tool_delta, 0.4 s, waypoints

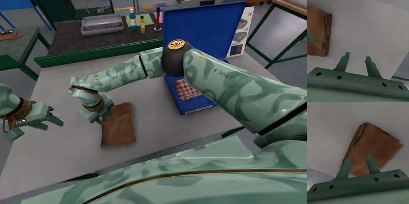R -223 474 208, -6 100 -2, 62 6 79, 46. L -404 421 155, 1 100 1, -96 1 -27, 48. Base. Head -15 58. Camera 556, 0 85 53, 100 0 0

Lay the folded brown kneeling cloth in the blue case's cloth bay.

R467489504497498466505 L500500500 B500500500 E501499
